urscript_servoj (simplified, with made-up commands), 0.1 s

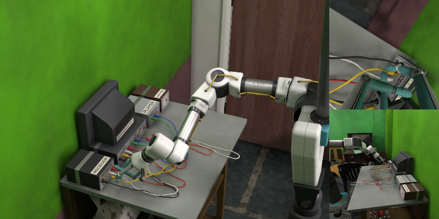R joints 96 0 -116 86 51 -66 102, 725 163 50, 62 1 -78, 78 2 62, 35, tips 0 53 154, 7 5 200, -8 4 200. Torso joints 293. Base. Camera -84 1517 1454, 34 -76 -56, -92 -40 -1
servoj([1.6755, -0.0031, -2.0300, 1.4982, 0.8828, -1.1532, 1.7875])
rq_move(205)
set_thumb([0.000, 0.053, 0.154])
set_index([0.007, 0.005, 0.200])
set_middle([-0.008, 0.004, 0.200])
set_torso([0.293])
set_base([0.000, 0.000, 0.0000])

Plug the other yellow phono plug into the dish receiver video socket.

servoj([1.6633, -0.0145, -2.0319, 1.4638, 0.8914, -1.1556, 1.7854])
rq_move(209)
set_index([-0.005, 0.004, 0.196])
set_middle([0.006, 0.002, 0.195])
set_base([0.000, 0.000, 0.0001])
